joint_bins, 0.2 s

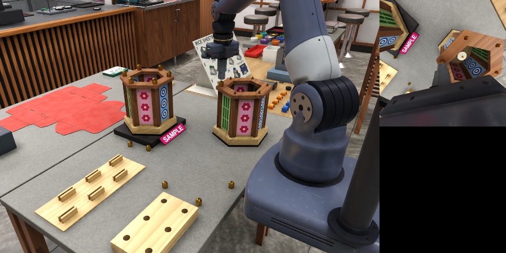R joints 35 37 80 0 64 -6, 448 -276 247, -2 1 -100, -49 -87 0, 0. Torso joints 588. Base. Camera -20 666 628, 47 -73 -49, -84 -54 -1

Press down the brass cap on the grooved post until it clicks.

128 129 129 128 126 128 0 128 128 128 128
